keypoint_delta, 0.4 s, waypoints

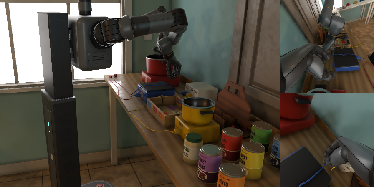R 195 435 1691, -11 99 -6, 83 13 54, 0, tips 17 40 124, 24 56 125, 6 53 125, -13 40 67. L 141 278 1840, -30 94 -17, -59 -4 81, 42, tips 17 -15 124, 26 -74 125, 6 -73 124, -13 -40 67. Base. Camera 574, 0 31 95, 100 -1 0

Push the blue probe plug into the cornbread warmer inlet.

R529502535501497479495499486t502519493i499490497m500490496r500500498 L452500477523501544462500535t500495500i500503500m500503500r500500499 B500500500
